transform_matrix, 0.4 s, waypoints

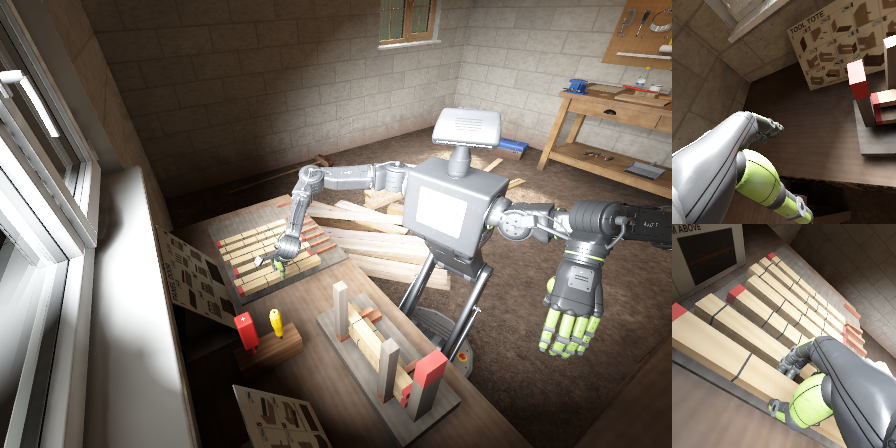R 500 -403 63, 1 0 -100, -26 -97 0, 30, tips 15 25 124, 23 69 125, 6 70 125, -10 40 60, -21 40 54. L 387 382 361, -1 0 -100, -97 -26 0, 96, tips 15 12 123, 21 -106 124, 4 -106 125, -13 -107 122, -28 -104 102. Base. Camera 940 351 896, -57 -57 -59, -69 72 -3
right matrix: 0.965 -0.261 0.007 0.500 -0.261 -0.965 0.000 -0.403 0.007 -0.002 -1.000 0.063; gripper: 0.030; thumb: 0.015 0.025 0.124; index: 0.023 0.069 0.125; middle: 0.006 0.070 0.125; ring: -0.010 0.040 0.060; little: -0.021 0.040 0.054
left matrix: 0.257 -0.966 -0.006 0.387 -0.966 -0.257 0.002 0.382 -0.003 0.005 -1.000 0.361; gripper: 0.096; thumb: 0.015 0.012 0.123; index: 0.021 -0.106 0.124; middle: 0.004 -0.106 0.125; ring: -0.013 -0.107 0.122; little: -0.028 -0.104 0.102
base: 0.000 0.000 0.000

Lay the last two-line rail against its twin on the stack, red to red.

right matrix: 0.999 -0.033 0.006 0.491 -0.033 -0.999 0.001 -0.387 0.006 -0.001 -1.000 0.128; gripper: 0.015; thumb: 0.019 0.063 0.108; index: 0.021 0.049 0.119; middle: 0.005 0.049 0.117; ring: -0.010 0.041 0.056; little: -0.021 0.041 0.052
left matrix: 0.257 -0.966 -0.005 0.386 -0.966 -0.257 0.001 0.382 -0.002 0.005 -1.000 0.361
